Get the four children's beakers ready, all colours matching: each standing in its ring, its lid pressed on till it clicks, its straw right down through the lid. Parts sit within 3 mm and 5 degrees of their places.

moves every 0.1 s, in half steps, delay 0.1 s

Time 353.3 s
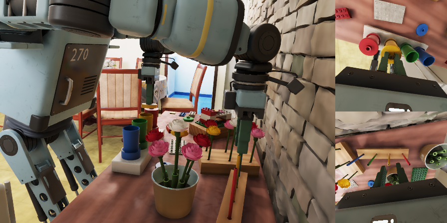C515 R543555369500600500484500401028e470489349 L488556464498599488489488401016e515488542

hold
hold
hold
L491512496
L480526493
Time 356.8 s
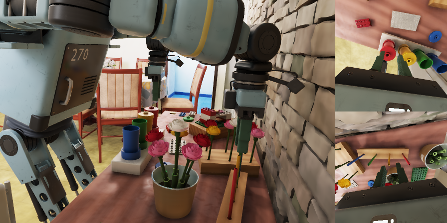C515 R543555369500600500484500401028e470489349 L495554482500600500488500401036e512485553

L548524599e442510604
L548530597e439510592
L545540596501500502500
L544542592
L545546594
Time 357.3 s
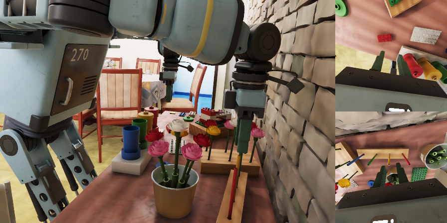C515 R543555369500600500484500401028e470489349 L508562508500600500488500401036e496487580

L544546592
L545546594
L547546593e460502531
L547546593
L546544591
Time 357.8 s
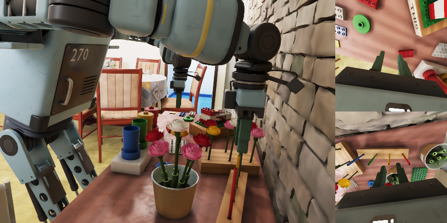C515 R543555369500600500484500401028e470489349 L522576536500600500488500401036e481491594

L544546592
L543544586
L535538570
L523530550
L513516528
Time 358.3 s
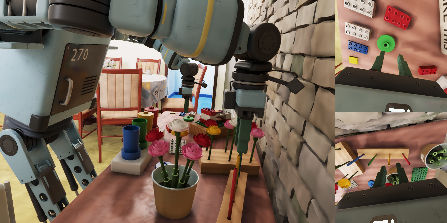C515 R543555369500600500484500401028e470489349 L531586555500600500488500401036e478493596

hold
hold
hold
hold
hold
L507504502
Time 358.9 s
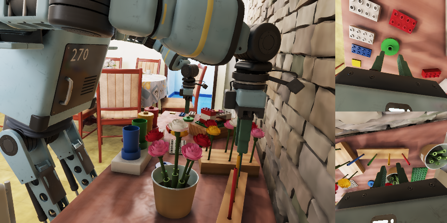C515 R543555369500600500484500401028e470489349 L532587557500600500488500401036e478493596

L514510505
L514516505
L511522503
L505526503
L501526502
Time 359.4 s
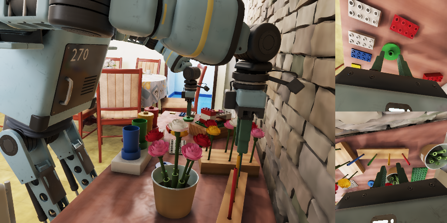C515 R543555369500600500484500401028e470489349 L535591558500600500488500401036e480495594

L500522500
L500514500
L500506500
hold
hold
L500500500500500500476
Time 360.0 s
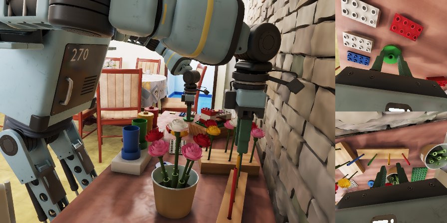C515 R543555369500600500484500401028e470489349 L535595558500600500488500401036e481496593

hold
hold
hold
L500496500
L500474500500500500494e493484506
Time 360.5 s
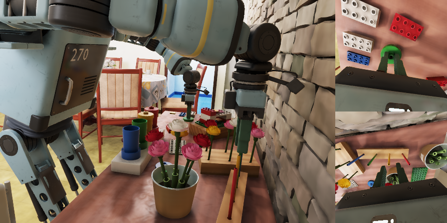C515 R543555369500600500484500401028e470489349 L535595558500600500488500401017e481496593

L499448496
L491432480
L482432461498500501500
L473440435
L463450414496500501500
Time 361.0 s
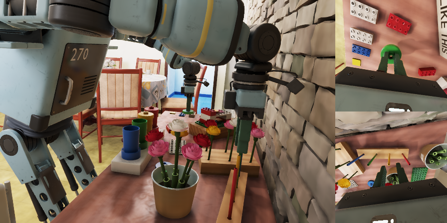C515 R543555369500600500484500401028e470489349 L532580553500600499488499401016e478491596

L458456403
L458458401496500501500e528486482
L458460403
L458458403496500501500
L458456403
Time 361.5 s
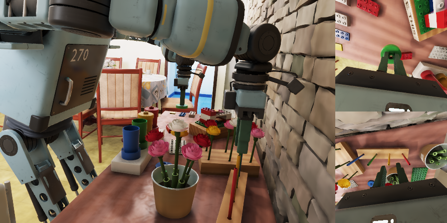C515 R543555369500600500484500401028e471489349 L521568527500600497488497401016e485489591

L458458403496500501500
L459460405e552484452
L458460403496500501500e555480440
L458460403e556482436
L458464401496500501500e557484425
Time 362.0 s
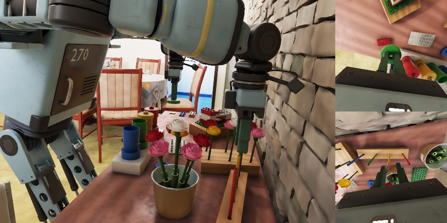C515 R543555369500600500484500401028e470489349 L511558504500600494488494401016e496486580

L458476401e557488415
L457482398496500501500e554492405
L455488398496500501500e548496399
L457490398496500501500e541498394
L456488396496500499500e534496390
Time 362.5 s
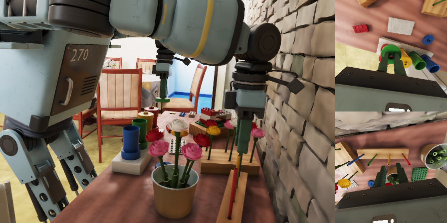C515 R543555369500600500484500401028e471489349 L499552477499600492488492401016e511483556

L457492398e525498388
L459500405496500501500e516506395
L463510414e509510407
L473526437
L483532459498500499500
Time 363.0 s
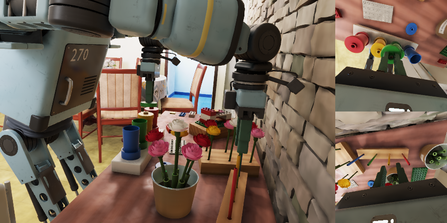C515 R543555369500600500484500401028e471489349 L487552449498599489489489401016e517484524

L491524480
hold
hold
hold
L487516497
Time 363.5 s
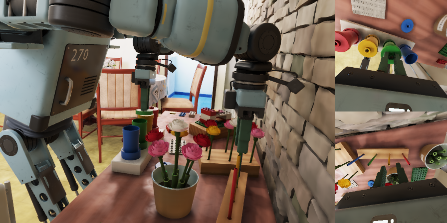C515 R543555369500600500484500401028e471489349 L485555445499599488489488401016e517486521

L474528494
L478528495
L493520496
L501514496502500499500
L500508494506500498500
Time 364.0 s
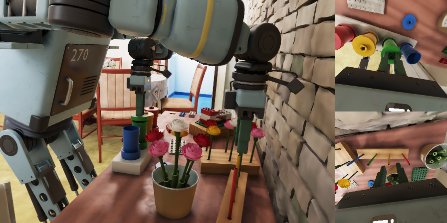C515 R543555369500600500484500401028e471489349 L481561444499599488489488401016e516490517

L501504496512500499500
L501504496514500498500
L501508498512500499500
L501512502510500497500
L501520502
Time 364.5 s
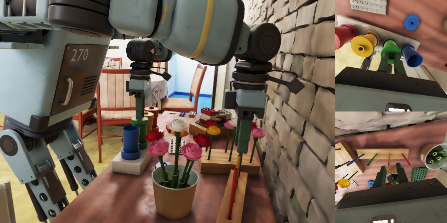C515 R543555369500600500484500401028e470489349 L482563442500600497489497401016e515490511

L501526502
L501532502
L501536502
L501538502
hold
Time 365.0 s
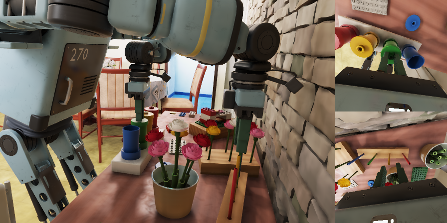C515 R543555370500600500484500401028e471489349 L481564442501600499489499401016e515491510

hold
hold
L501520504e500504500
L501504504501500502516e500494500
L501500502
hold
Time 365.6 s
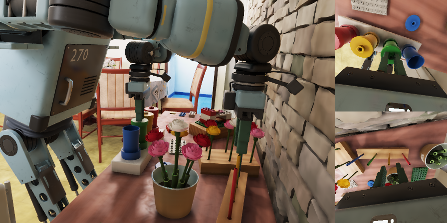C515 R543555369500600500484500401028e471489349 L482564443500600499489499401022e515490510

hold
L500496500
L506478500500498500500
L516458498500492500503
L533452493500482500500
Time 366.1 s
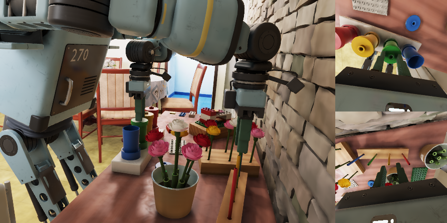C515 R543555369500600500484500401028e470489349 L482562443500600499489499401032e515489510

L552460486500474500500
L562484478500468500500
L562510469500466500500
L552538462500468500500
L542558456500470500500e492530461
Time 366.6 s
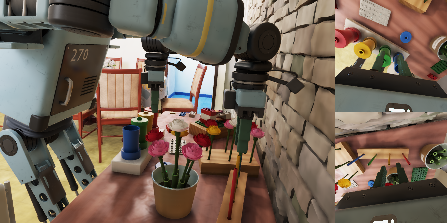C515 R543555369500600500484500401028e470489349 L495555438500600500513500401035e516486511

L530576455499474498500
L522588459499478498500
L515594461499480498500
L511590462499480498500
L507572469499484498500
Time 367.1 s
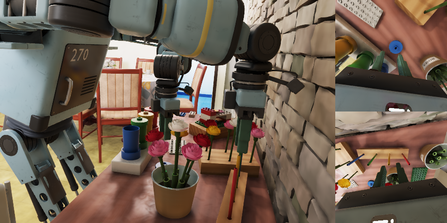C515 R543555369500600500484500401028e470489349 L503575427500600500537500407035e512499500

L504552476498490499500e483528473
L503528487
L499510496500498500500
hold
hold
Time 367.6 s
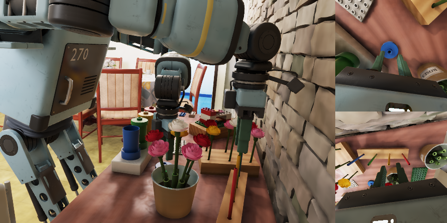C515 R543555369500600500484500401028e470489349 L504587422500600500545500411035e508506494

L496510501
L493520504
L493530504
L497532503
L498526501
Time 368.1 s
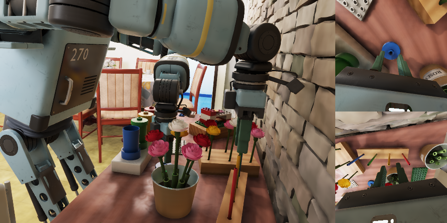C515 R543555369500600500484500401028e470489349 L503592422500600500545500411035e507509494

L500516500
L500508500
hold
hold
L500500500498500501477
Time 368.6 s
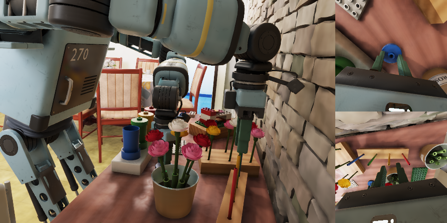C515 R543555369500600500484500401028e470489349 L503595423500600500545500411035e507511494

hold
L500500500500500500500
hold
L500488500
L498466501500500500494
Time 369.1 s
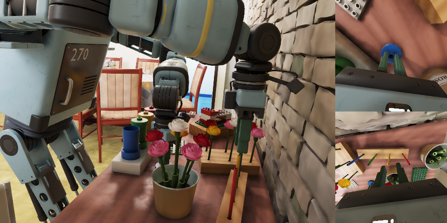C515 R543555369500600500484500401028e470489349 L503595423500600500545500411016e507511494

L496440501e515460509
L494420502e517448510
L494406502500500500500e518444512
L490402503e514444513
L488404501498500501500e511444512
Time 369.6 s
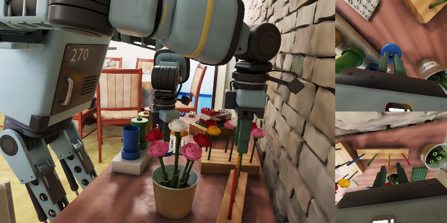C515 R543555369500600500484500401028e470489349 L502578423500600499545499411016e511500496

L486408502498500499500
L472424505498500499500
L454442508495500497500
L439466512493500496500
L425488513491500496500
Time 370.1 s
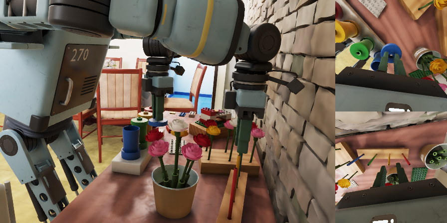C515 R543555369500600500484500401028e471489349 L495556424502600496544496411016e513488500

L427502513491500496500e499496498
L441508511493500498500e498498494
L462508506496500499500e498500494
L484506502
L496502501
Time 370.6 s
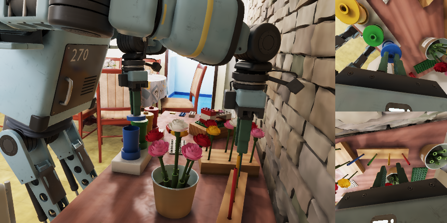C515 R543555369500600500484500401028e471489349 L479555427506599489544488411016e513487499

hold
hold
L489514490
L479528483
L483530484
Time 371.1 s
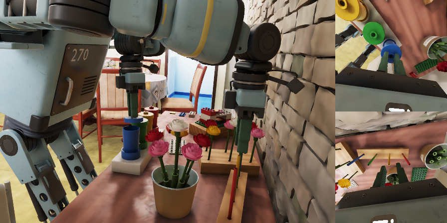C515 R543555369500600500484500401028e471489349 L477557426505599489544488411016e512487498

L496522491
L503514495502500501500
L505506495505500503500
L503504495509500504500
L501506498512500505500
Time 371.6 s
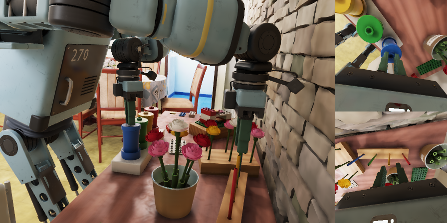C515 R543555369500600500484500401028e471489349 L476562423504600492545491411016e511491494

L500508500512500505500
L500512500509500504500
L500520500505500503500
L500526500
L499532502
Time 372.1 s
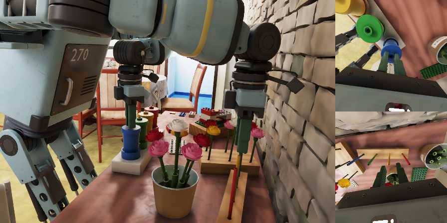C515 R543555369500600500484500401028e470489349 L476563423500600500545500411016e509493491

L499538502
R503502497500502500500
hold
hold
hold
R502504501 L499520502
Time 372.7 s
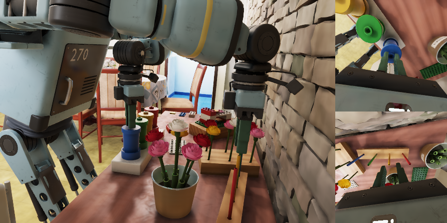C515 R543555370500600500483500401028e471489349 L476563423501600499545499411016e509493491

R502512508 L498504501501500502516e500494500
R503520510 L498500501e499492498
R502524508 L500496500
R499536502
R500538500
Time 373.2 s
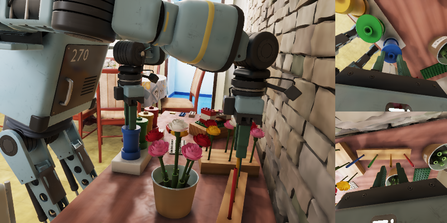C515 R543559371500600500483500401028e471491350 L476564423500600500545500410032e509492491

R500534500
R500520500
R500510500
hold
hold
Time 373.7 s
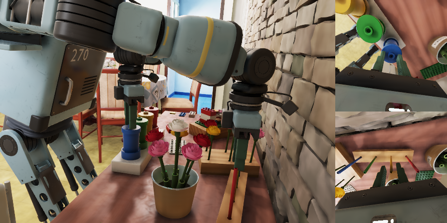C515 R544566371500600500483500401028e472494351 L476563423500600500545500410032e509492491

R500502500500498500479
hold
R498500501500500500500
hold
R500496500500500500497e502490501 L501496502
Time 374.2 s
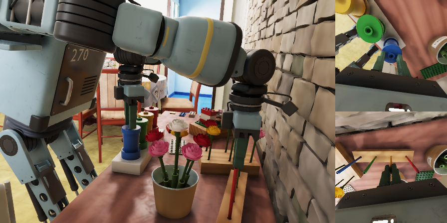C515 R543566371500600500484500401006e472494351 L476563423500600500545500410032e509492491

R500474500 L503474505
R501446502 L512452513
R497426513500500500507 L526450537
R491422529 L540460558
R483428554 L555476577
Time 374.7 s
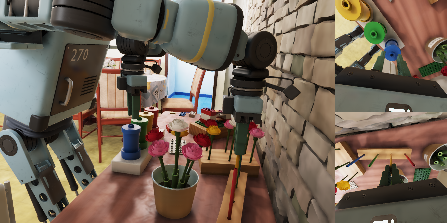C515 R543554373500600500484500401006e471486349 L480554429500600499544499410032e513486500

R474440577 L562490587
R467456595 L565496593e515488608
R462470601 L565496593e509488607
R458476602 L565496593e501490607
R454480603 L563498593502500501500e494496605
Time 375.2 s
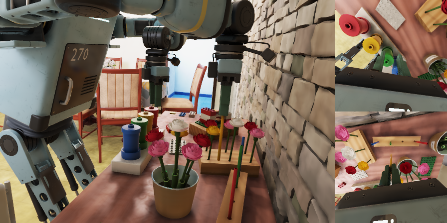C515 R536541393501600500484500401006e472480351 L496551450501600499544499410032e517484523

R454474603 L567494592e485492603
R448482602 L565496593e480496600
R445478599 L567496592e475498595
R443478597 L565496593e471498588
R440476594 L565494593e467498581
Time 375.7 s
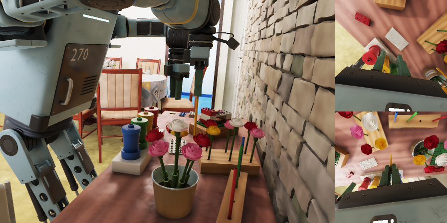C515 R523535420500600500484500401006e477476359 L514551475500600500544500410032e513483551

R438478595 L567496592e466500575
R437476591e519474551 L567496590500500500500e464500567
R432480590e518476555 L567498592e466502558
R431482586e517478558 L567494590e467500550
R430492582e516486560 L562496587e471502540
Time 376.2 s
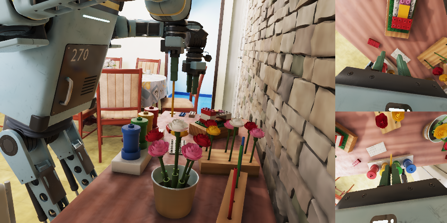C515 R506529445501600499484499401006e482470373 L532549500500600500544499410032e503483571

R443498566 L551496569
R457502548 L538498552
R477504524502502501500 L520500528
R493502506
hold
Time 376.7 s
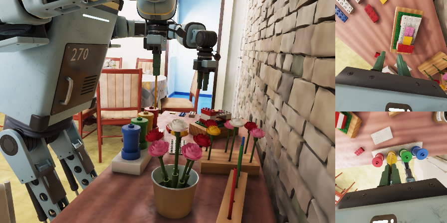C515 R493528460500600500484500401006e485468384 L543549516500600500544499410032e498483578

hold
R483502505
R465506509
R461508510
R467510509
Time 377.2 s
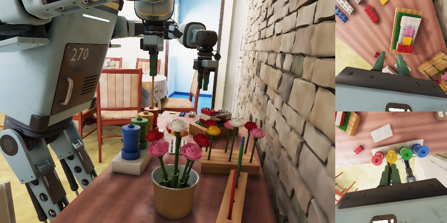C515 R489529461500600500483500401006e485468385 L543548516501600500544500410032e498483578

R481512505
R492514502
R498518501
R498522501
R500516500
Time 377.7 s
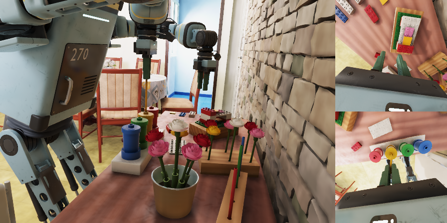C515 R484533462500600500483500401006e486469386 L543548516501600500544500410032e498483578

hold
hold
hold
R500520500
R500544500
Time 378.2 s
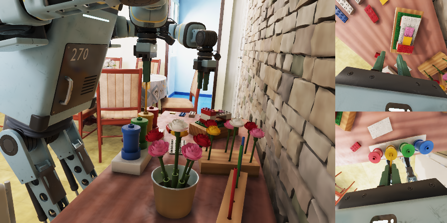C515 R484535462500600500483500401006e486470386 L543548516501600500544500410032e498483578

R500566500e506528509
R499578498
R499578498
R500570500
R500548500
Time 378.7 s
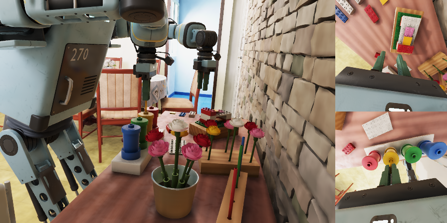C515 R484553462500600500483500401006e488479388 L543549516501600500544500410032e498483578

R500528500
R500512500499498498500
R499510498499498498516
R499510498500500500500
hold
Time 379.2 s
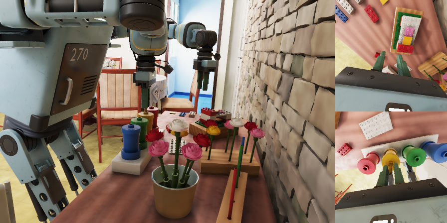C515 R484558462500600500484500401022e488483389 L543549516501600500544500410032e498483578

R502496501
R501492502
R500472500
R501450498
R510432489
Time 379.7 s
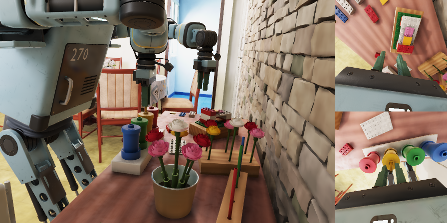C515 R484554462500600500484500401022e488482388 L543548516501600500544500410032e498483578

R521430476500500500506
R537450458
R549474442
R561496426
R568510420
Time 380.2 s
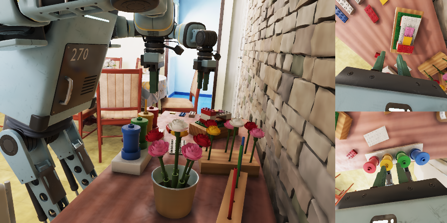C515 R493542452500600500484500401028e485474378 L543549516501600500544500410032e498483578

R571518416e479510441
R571518416e478508448
R570516418
R570516418
R571518416498500501500 L500502500
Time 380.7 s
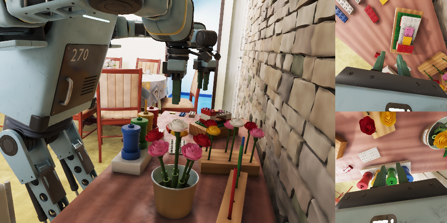C515 R514547427500600501484501401028e478478361 L543548516501600500544500410032e498483578

R573516415
R572518417
R570518418
R569516416
R569516416
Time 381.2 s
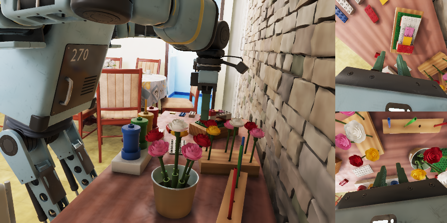C515 R531551407499600500484500401028e476482356 L543549516501600500544500410032e498483578

R570516420
R567514425
R554510438
R538508455
R519504478
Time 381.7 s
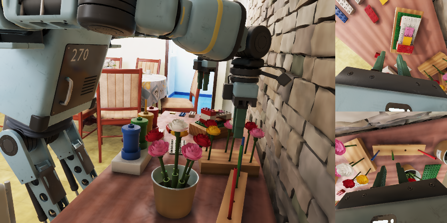C515 R547555387499600501484500401028e477487359 L543549516501600500544500410032e498483578

R507500494
hold
hold
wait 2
R501516502
R499532504e503508505
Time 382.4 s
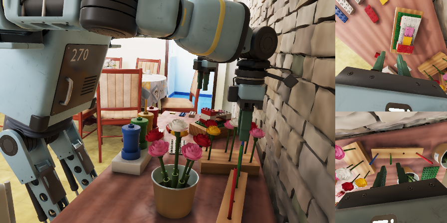C515 R549555386500600500484500401028e478488360 L543549516501600500544500410032e498483578

R499544502
R500544500
R500538500
R500524500
R500510500499500498500
